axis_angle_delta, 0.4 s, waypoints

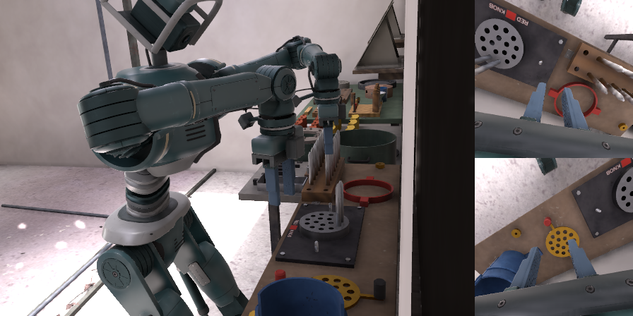R 374 -232 200, 1 0 -100, 30 95 0, 44. L 405 149 174, 0 1 -100, -19 98 1, 26. Base. Camera 585 -1039 540, -33 90 -30, 94 32 -8

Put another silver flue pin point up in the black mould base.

right position: 0.0 0.0 0.0; rotation: -0.98 -0.17 -0.06 0.1
left position: -2.2 9.0 -1.5; rotation: 0.05 0.05 -1.00 10.1
